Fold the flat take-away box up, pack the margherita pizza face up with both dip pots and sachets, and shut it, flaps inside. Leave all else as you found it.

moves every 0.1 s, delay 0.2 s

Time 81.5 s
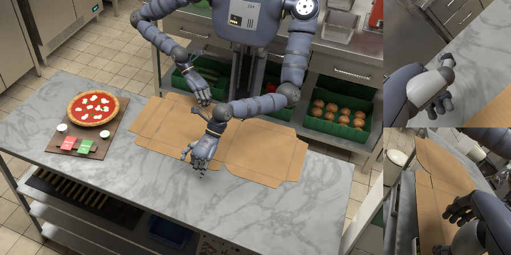C546 R522776556515597481565476428044t515518625i521576626m504576626r488577622l472579610e446732642 L511776466493599489554514583000t555409569i520464607m505462605r490464601l472410609e599742530

R501511501 L503510507
L504505510
L505502513
Rt501499500 L507501516
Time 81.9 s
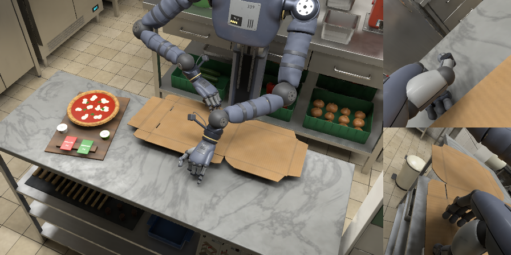C546 R529781555515598486573479434043t514518625i521576626m504576626r488577622l472579610e449737635 L510783466493599488553514584000t554409569i520464607m505462605r490464601l472410609e597743532

L508500518
Rt501499499 L506500516
L503500508
L501500501
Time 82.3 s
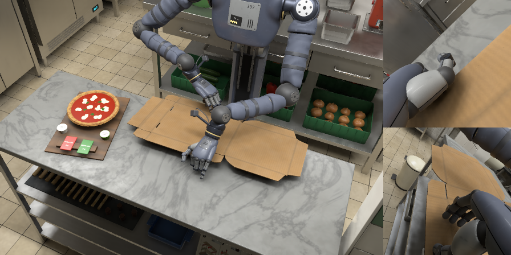C546 R529781555516598486572479434044t514518625i521576626m504576626r488577622l472579610e449737635 L513784473493599488553514584000t554409569i520464607m505462605r490464601l472410609e602747536

Rt501499500
hold
hold
hold
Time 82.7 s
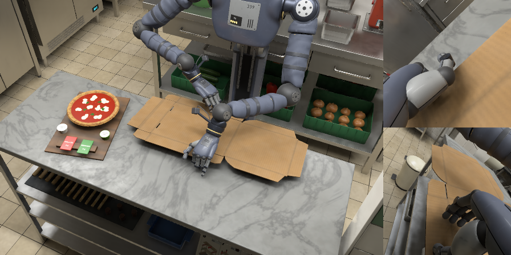C546 R529781555516598486572479434044t515517624i521576626m504576626r488577622l472579610e449737635 L514784475493599488553514584000t554409569i520464607m505462605r490464601l472410609e603748537

R501500500
Rt501499501
hold
hold
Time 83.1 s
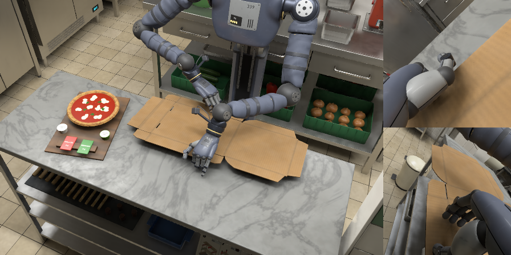C546 R529781555516598486572479434044t515517624i521576626m504576626r488577622l472579610e449737635 L514784475493599488553514584000t555409569i520464607m505462605r490464601l472410609e603748537

hold
R498486490503500503500
R495473478506500507500
R492479465507500509500t499500500 Li500501500
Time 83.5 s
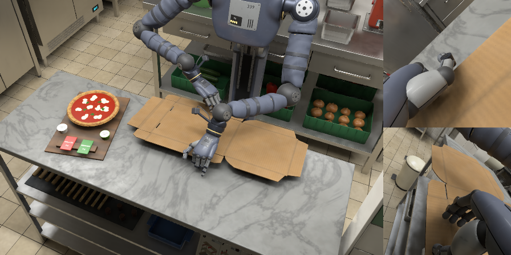C546 R529781555515598487573480434044t516517625i521576626m504576626r488577622l472579610e449737635 L514784475493599488553514584000t555409569i520464607m505462605r490464601l472410609e603748537

R490492456508500509500
R490503455508500508500t499501500
R491509461507500508500
R494514478504500505500
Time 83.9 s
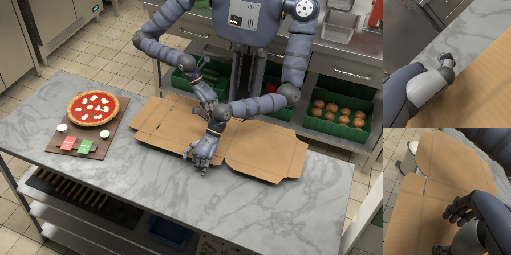C546 R524774539502600498574497433044t515517625i521576626m504576626r488577622l472579610e451739616 L514784475493599488553514584000t554409569i520465607m505462605r490464601l472410609e603748537

R498516493
R500518500 Li499500499
R499521502500500501500 L500497501501500500500
R498521503i500502500m500504501 L499490501504500498500i499502497
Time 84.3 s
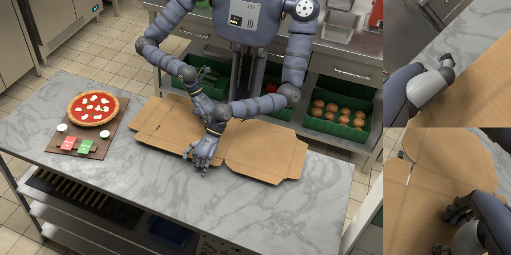C546 R523779530497600503574504433042t515517625i521575625m504573624r488577622l472579610e455739605 L514784475493599488553514584000t554409569i520464608m505462605r490464601l472410609e603748537

Ri500504501m500507502 L500482502508500496500i499504495
Ri500506502m500509503 L502479510510500495500i500506494r501501499
Ri500507502m500510503 L505480518509501494500i500507495r501502497
Ri500508503m500512504 L507488523507501496500i500507496m501503499r502504495
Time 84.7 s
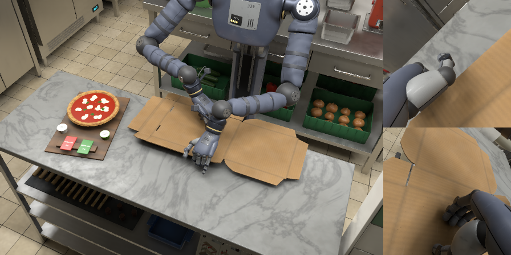C546 R523779529498600500574501433039t515517625i521572624m504570623r488577621l472579610e456740605 L515780477497600496553505585000t554409569i519463607m505461606r490463603l472410609e601746535

Ri500509502m500513504 L507496524504500498500i500507496m501504498r501505493
Rt500500499i500510502m500513504 L507503524i500508494m502506496r501505494
Ri501510502m499510503 L507508522m501505494r499502499e512507508
Ri501510502m499510503 L505508514m500501498r499498503e509504504
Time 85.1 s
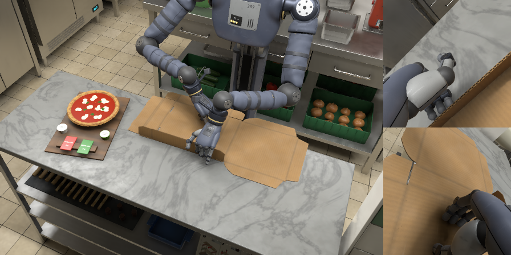C546 R523780530499600500574501433041t515518625i521573625m504575625r488577622l472579610e455740606 L518776485502600504553496585000t555409569i520460612m506463606r491466598l472410609e602746534

Ri501510502 L503506505i499508492m499497502r499497504e503502502
Rt500500501i501510502 Li498507492r500497503
Ri501511502
L501504499i498503498r500499501
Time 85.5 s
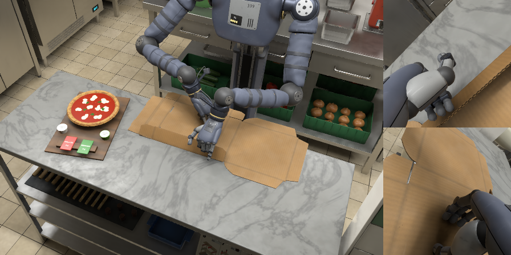C546 R523780530499600500574501433043t515517624i521574625m504577625r488577622l472579610e455740606 L520777490502600504553496585000t554409569i520466606m506464604r490466600l472410609e605748536

Ri501512501m499508502 L502496490499500500500i500496506
L502488481498500501500i502492508m499499501
L502485476498500501500i502492508
R499516502i501512501m499507502 L505485476498500501500i502491507
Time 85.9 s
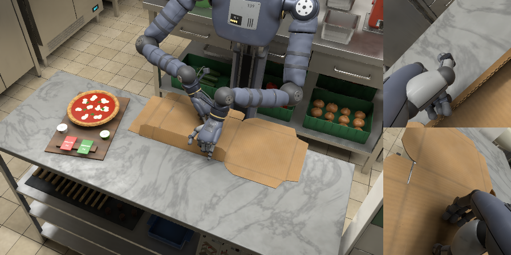C546 R523780530499600500574501433044t515517625i521575626m504578626r488577622l472579610e455739606 L520775488502600503553497585000t554409569i518470602m506463605r490464601l472410609e605748536

R499506504503500502500 L516480474497500502500i501494505
R500496507501500500500i501512501m499506502 L529477471497500503500i501500500
R504491515498500498500 L541485467497500502500i499503497
R506489524496500496500i500495499m500498499 L548494465496500502500i499504497m501501500
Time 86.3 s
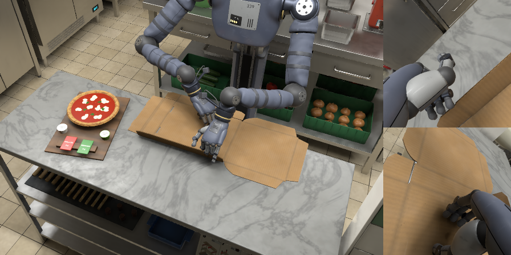C546 R522779531499600501574501433050t515517625i521583627m503581626r488577622l472579610e455739607 L525766477499600499553501585000t554409569i520460611m505462606r490464601l472410609e607744531

R506493529495500495500i499491499m501494498 L549498465496500502500i500503498
R506497529495500495500i499491499m501493498 L548500464497500502500
R506500528496500495500 L548505463497500502500
R507501528496500494500 L546513464497500502500
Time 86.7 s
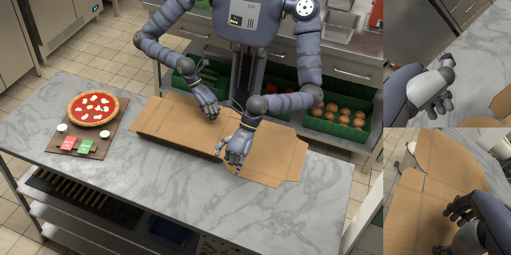C546 R525776541506600494574492433047t515517625i521580626m504580626r488577622l472579610e452739616 L545763461496600493553508584000t555409569i520464608m506463606r490464601l472410609e622742528

R507501528495500494500i500499500 L532531476497500502500
R507502527496500495500 L516546489497500502500
R504506517498500497500 L506538497
R501511505 L501520500
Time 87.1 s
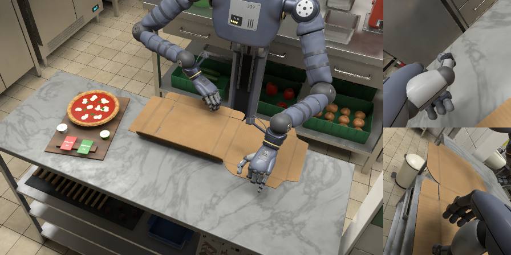C546 R528776553514598487573481434044t515517625i521577625m504576625r488577622l472579610e449737631 L562773448493599490553513584000t554409569i520465607m506463606r490464601l472410609e633740529

R500514500 L500512501
R500512499 L500511502
R500507500 L502508505
R500503500 L503504508
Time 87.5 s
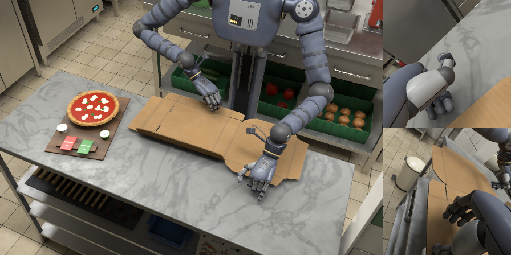C546 R529780556516598486572479434044t515517625i521576625m504576625r488577622l472579610e449737636 L563782448492599488553514584000t554409569i520465607m506463606r490464601l472410609e633743533

Rt500500499 L505502513
L506501516
L507500517
L507500517e515501509
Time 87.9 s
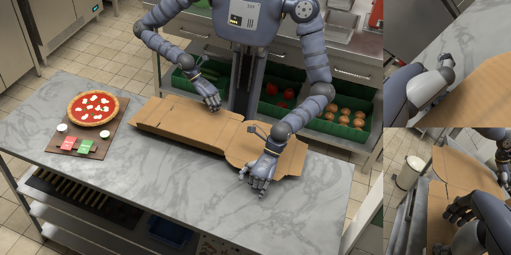C546 R529782556516598486572479434044t515517624i521576625m504576625r488577622l472579610e450737636 L564784453492599488553514584000t554409569i520465607m506463606r490464601l472410609e636745536

L504501511
hold
R500500500t500500501
hold
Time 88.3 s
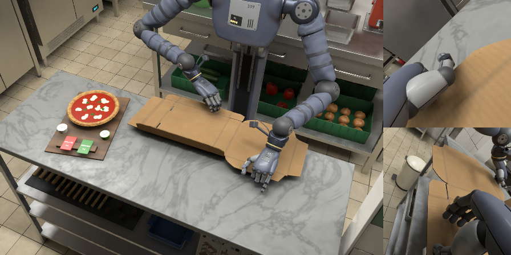C546 R529781556516598486573479434044t515517624i521576625m504576625r488577622l472579610e450737636 L567784458492599488553514584000t554409569i520465607m506463606r490464601l472410609e641745539

R501498498
R506485488501499502500
R511473475503498504500
R516480461504497505500 L500500499
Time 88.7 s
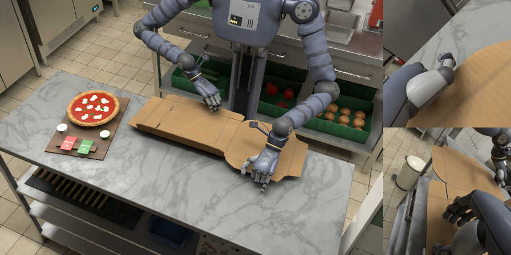C546 R529780555515598487573480434044t515517625i521576625m504576625r488577622l472579610e450738636 L567784458492599488553514584000t555409569i520465607m506463606r490464601l472410609e641745539

R521493451505496506500 Li499500500
R523498448505496506500
R523498448504497505500
R523499449503497505500
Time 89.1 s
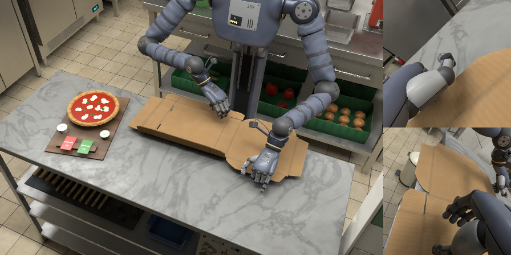C546 R537774537508600494577490437044t515517625i521576625m504576625r488577622l472579610e457743613 L566784458493599488553514584000t554409569i519465607m506463606r490464601l472410609e641745539

R522500449503497505500 Li501500500
R521505451504497505500
R519510457503497505500 Li501500499
R511514475501499503500
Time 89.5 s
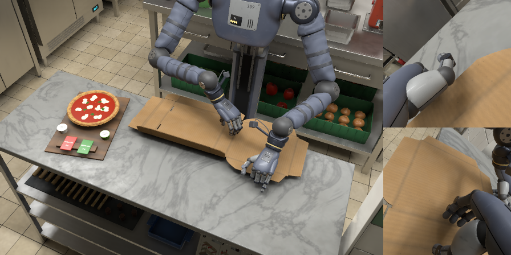C546 R546774514500600501581500441044t515517625i521576625m504576625r488577622l472579610e471741586 L567784458493599488553514584000t554409569i520465608m506463606r490464601l472410609e641745539

R503517492500500501500
R498520501 Li499500501
R497522502 L499497501i499502500
R496521503 L498491498504500498500i499504498r500501499
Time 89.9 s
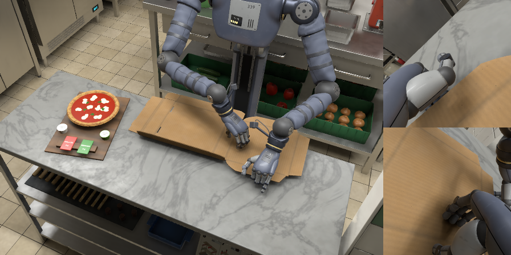C546 R551779504496600503582505443043t515517625i521575625m504576625r488577622l472579610e481738575 L567784458493599488553514584000t554409569i520463608m506463606r490464602l472410609e641745539

Ri500504502 L498486497508500495500i499506496m499500499r500503497
Ri500505502m500504502 L501482504509500494500i499507494m499500497r500504494
Ri500507503 L505484514509500494500i500506494r500505494
Ri500508503m500505502 L509491521506500495500m500501497r500505494
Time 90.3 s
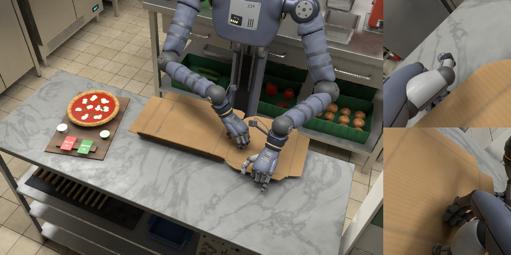C546 R552779504499600501582501443040t515517625i521572624m504573624r488577622l472579610e481739576 L567781459497600496553505585000t555409569i519464609m505462606r490463603l472410609e639744536

Ri500509502 L510499525503500498500i500506494m501501498r500504494
Rm499505501 L508507524500500501500i501507493m501501499r501502496
Ri500510501 L506514520497501502500m500500501r501499501
L504517515495501503500i500509492m500500502r500497504
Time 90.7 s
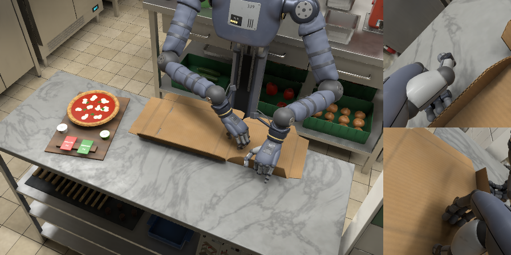C546 R552780504499600501582501443042t515517625i521573625m504575625r488577622l472579610e481740577 L571778467501600502553498585000t555409569i520461611m505463603r490468597l472410609e643742536

Ri500510501m499504501 L503515510495500503500i499508492r500497505
L503511505497500502500i499507494
Rt500498499 L502508501i499502499
Ri500510502m500502502 Li499498504
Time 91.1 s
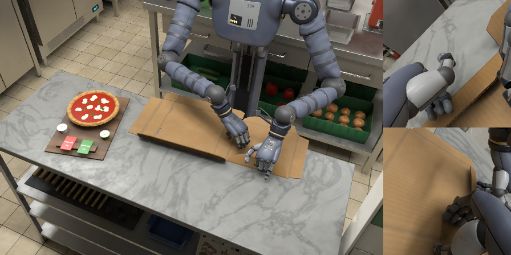C546 R551780504499600501582501443043t515518625i521575625m504577625r488577622l472579610e481740577 L572782472497600494553507585000t554409569i520469603m505463605r491465601l472410609e648745544

Li500493507
Rt500500501 L503507500i501492508
Rt500501501i500510501m500501501 L508511504499498501500i501492508
L512514508498496502500i501492507
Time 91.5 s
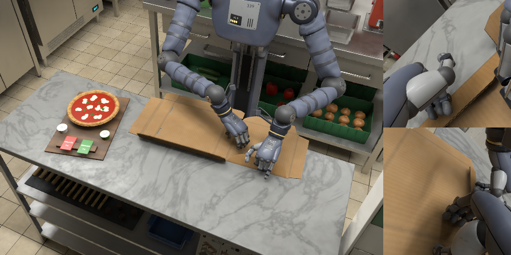C546 R551780505499600500582501443045t515516624i521575626m504578626r488577622l472579610e481740577 L572782472496600493553508584000t554409569i518469602m505463605r491465601l472410609e649745545

L510512506498497501500i501491507
Ri500511501m500500501 Li502494506
Li501499503
Ri500511500 Li500502501
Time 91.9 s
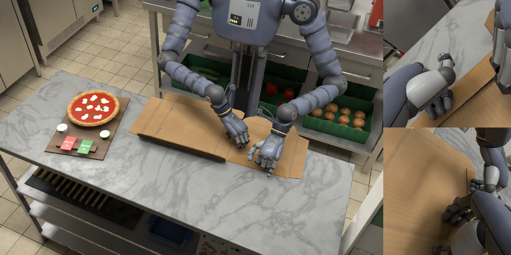C546 R551780505499600500582501443044t515517625i521576626m504578626r488577622l472579610e481740577 L574783474494599490550512586000t554409569i519462607m505463605r491465601l472410609e652746549

Rm500499501 Li500505499
L503512501i500506499
Rm500499501 Li501506499
Ri500512501 Li500503500
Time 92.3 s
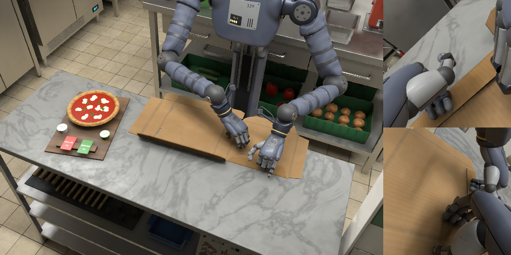C546 R551780505499600500582501443044t515517625i521575625m504578625r488577622l472579610e481740577 L574783474494599490550512586000t555409569i520465606m505463605r491465601l472410609e652746549

Rm500498501 L502506500501498499500i500497504
L503485498500492500500i500491508
Ri500513501 L507462496498488501500
Rt501500500 L521459496499499500500i500492506
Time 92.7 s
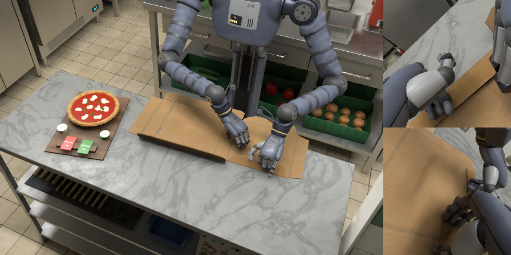C546 R551780504499600500582501443044t515517625i521575625m504577625r488577622l472579610e481740577 L575783474495599491547511588000t554409569i520469605m505463605r491465601l472410609e652746549

Rt501500499 L537468497501513499500i499497501
L544478499502522499500i500502498
Rm500497501 L540486500502523499500i499504496
Ri500514500 L524493498501514500500
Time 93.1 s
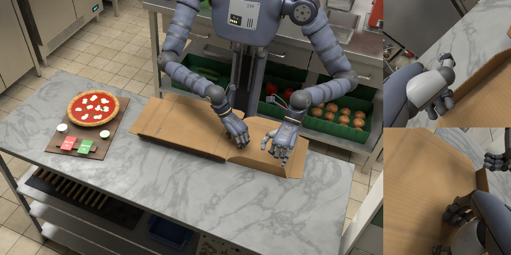C546 R551780504499600500582501443044t515518624i521575625m504577625r488577622l472579610e481740577 L586766474494599489552512584000t554409569i520461611m505463605r491465601l472410609e661739548

L508499497501505500500i500502498
Rt500500501i500515501
Ri500513501
hold
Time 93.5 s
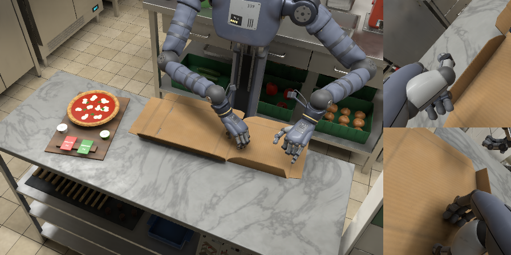C546 R551780504499600500582501443045t515517624i521577625m504577625r488577622l472579610e481740577 L595762474493599492567511574000t554409569i519465607m505463605r491465601l472410609e674726548

hold
L500503497
L500504496
Ri500511501m500497501 L500503496
hold
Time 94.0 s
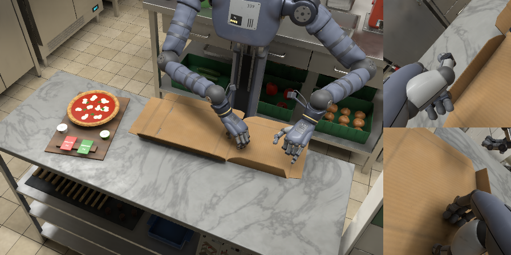C546 R551780504499600500582501443045t515517625i521577625m504577625r488577622l472579610e481740577 L595763474493599492566511574000t555409569i520465607m505463605r491465601l472410609e674726548

hold
Rm500497500
Lt508504504i501493507m500500499
Lt521523521i501473518m500501494r500501496l501505501
Ri500511500 Lt516550541i501449519m501499480r500502482l503526500
Lt485575550i496446511m501496474r500498471l505548482
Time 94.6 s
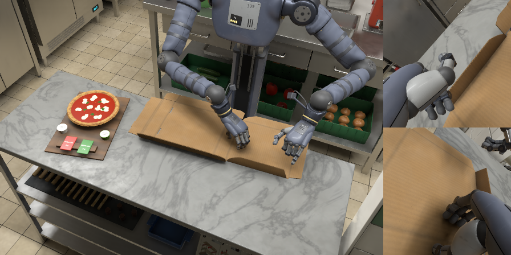C546 R551780504499600500582501443044t515517625i521577626m504577625r488577622l472579610e481740577 L595763474493599492566511574000t558411571i520461611m505463604r491465601l472410609e673726548

Ri501510500 L500502497t447574537i496456499m500493478r499495474l506546459
Lt446555517i495476496m500495489r499495485l510523453
Rt499500499 Lt466532501m500497496l506501472
Lt488516497r500499498l500498489
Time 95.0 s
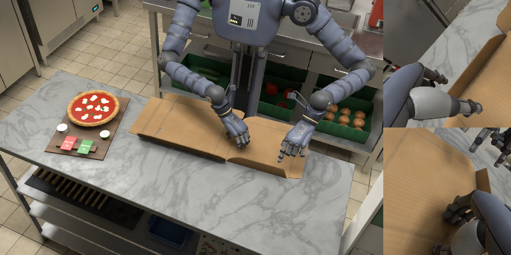C546 R551780504499600500582501443045t515517625i521577625m504576625r488577622l472579610e481740577 L595763474493599492566511574045t541490626i518401626m506458577r490463571l478463581e673726548

Ri500509501 Lt493507498r500498497l500499496
Ll500499496
Rm499497501 Lt497498500i500504501
Rt500500501i500509502 L508502507499505502500t499490501i499516502
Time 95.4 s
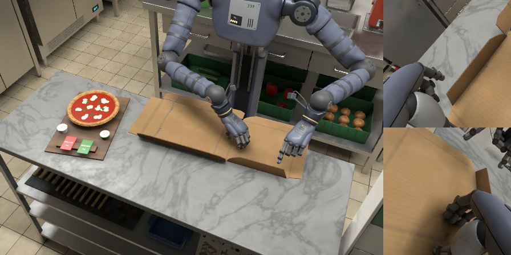C546 R551780504499600500582501443044t515517624i521577625m504576625r488577622l472579610e481740577 L595763474493599492566511574071t517512623i516395624m506456575r490460567l479462561e673726548

L519503519497511505500t500485501i500517501e534462519
L526504525496514507500t500486501i500514501e540445522
Rm500498500 L525503524497514508500t500488500i500511500e531445518
Ri501509501 L520503520497513507500t500487500i500511500e519468520
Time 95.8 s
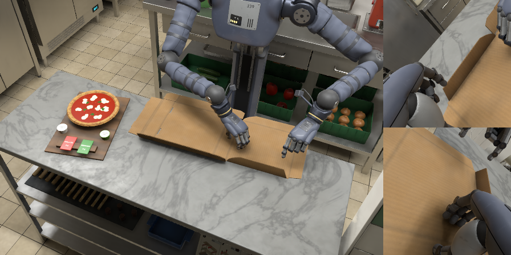C546 R551780504499600500582501443044t515517625i521577626m504575626r488577622l472579610e481740577 L600764480488599490574516566052t515500624i515411625m506456575r490460566l478461559e680719552

Rm500499500 L519503518497512505500t500497500i500502500e508505531
L522504520497512505500t501488499i501510499m500500498r500500498l501500499e500533545
Rm500501500 L529506527496516508500t500497500i500503500m500500499r500501500l501500500
Ri500508500 L534509532495519511500m499500500r500500501
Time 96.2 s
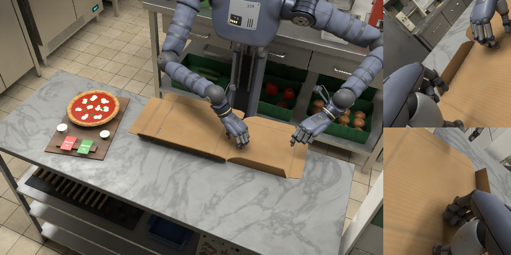C546 R551780504500600500582501443043t515517625i521577626m504574626r488577622l472579610e481740577 L609764490476596488583527549036t515489625i515419626m506456574r490460566l478461559e690706563

Ri500507500m500502500 L533519530493516516500t500497500i500503500m500500501r500500501
L527530524492511520500t500499500i500499500
L515542513494506517500
Ri500506501m501502500 L502548502497502512500
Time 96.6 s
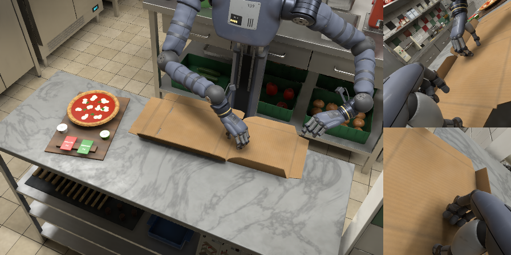C546 R551780504499600500582501443044t515517625i521578625m504575625r488577622l472579610e481740577 L623769503454588486584548526028t515484624i516425625m506457574r490460566l479461559e684725586

Rt501500499i500505501 L490532496e485519493
L484512495e495506494
Rm500502500 L483503496e498503497
Rm500502501 L484500497e498503498
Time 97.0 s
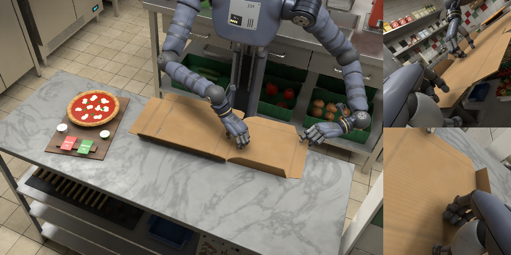C546 R551780504499600501582501443045t515517624i521578625m504576625r488577622l472579610e481740577 L622783505440579483576562521029t515483624i515423625m506456574r490460566l479461559e674739589

Ri499505501 L489494497e501500499
L496489497e503496500
Rt500500501i500505502 L499487498t500498500e505495501
Ri500505502 L498486498500501500500e506494499
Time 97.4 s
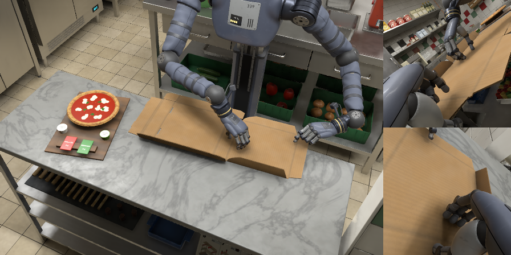C546 R551780504499600500582501443044t515517624i521577625m504576625r488577622l472579610e481740577 L617781504441579484576561521032t515486624i515423625m506456574r490460566l479461559e673739588

Rm500502501 L496484496501505499500t500496500
Ri500505501 L493483494501509496500t500494500
L485484494502507493500t499493500
L477487496502502492500t499491500
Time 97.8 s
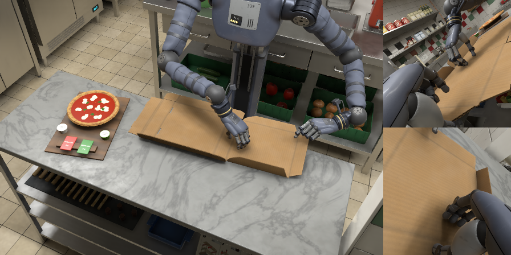C546 R552779504500600500582501443044t515517625i521576626m504577626r488577622l472579610e481740577 L616775504441580487578560517034t515488624i515423625m506456574r490460566l479461559e676737587

L474491499501500492500
Rm499501501 L473496501501500493500t500485499
L473504501501500495500t500483499e503495489
L476510500501500496500t501481498
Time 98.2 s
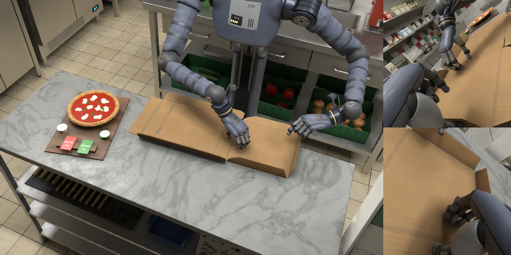C546 R552780504499600500582501443044t515517625i521576626m504577625r488577622l472579610e481740577 L608771504451587491585550515038t515493625i515423625m506456574r490460566l479461559e680732581

Ri501506501 L484509499t502481498
L492506499t504484498
Lt503491499
Lt503496500
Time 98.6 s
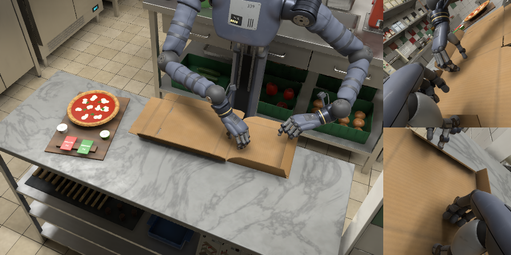C546 R552780504499600500582501443044t515517625i521576626m504577625r488577622l472579610e481740577 L600773505455589491588545515023t513478623i515423625m506456574r490460566l479461559e681730577

L501500498501500500500t503500500
L505483498t503502501
R495516502 L507468503t502505501
R496503502m499500500 L498479522500500504500t500507501
